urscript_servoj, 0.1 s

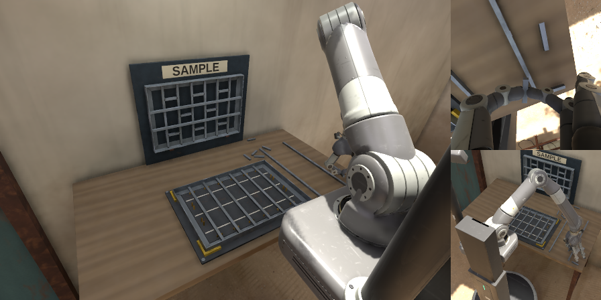R joints 18 50 -38 109 31 42 24, 383 -398 54, -7 -5 -100, -43 -90 8, 3, tips 0 -15 157, 30 106 171, 0 11 160, -30 98 175. Torso joints 808. Base. Camera -110 457 680, 74 -41 -53, -47 -88 3
servoj([0.3142, 0.8672, -0.6572, 1.9024, 0.5367, 0.7303, 0.4226])
rq_move(250)
set_thumb([0.000, -0.015, 0.157])
set_index([0.030, 0.106, 0.171])
set_middle([0.000, 0.011, 0.160])
set_ring([-0.030, 0.098, 0.175])
set_torso([0.808])
set_base([0.000, 0.000, 0.0000])

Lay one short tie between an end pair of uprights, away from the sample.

servoj([0.1356, 0.8693, -0.7375, 1.9921, 0.5739, 0.7661, 0.6585])
rq_move(255)
set_thumb([0.000, -0.003, 0.149])
set_index([0.030, 0.107, 0.171])
set_middle([0.000, -0.011, 0.145])
